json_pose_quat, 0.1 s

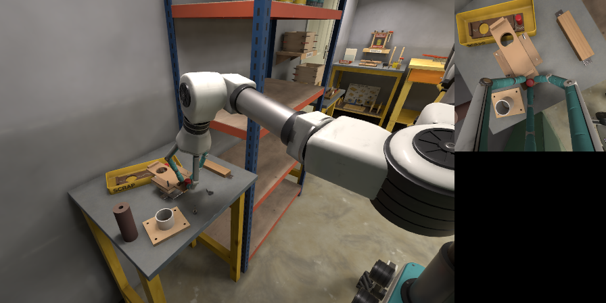R 487 -642 76, 2 -31 -95, -65 72 -25, 21, tips 0 -18 198, 14 8 199, -15 8 199. Base. Camera 724 -187 476, -56 -65 -51, -76 65 0
{"arm": {"position": [0.487, -0.642, 0.076], "rotation": [0.048, 0.346, -0.925, 0.151], "gripper": 0.021, "thumb": [0.000, -0.018, 0.198], "index": [0.014, 0.008, 0.199], "middle": [-0.015, 0.008, 0.199]}, "base": [0.000, 0.000, 0.000]}

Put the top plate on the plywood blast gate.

{"arm": {"gripper": 0.026, "thumb": [0.000, -0.019, 0.199], "index": [0.017, 0.010, 0.199], "middle": [-0.017, 0.009, 0.200]}}
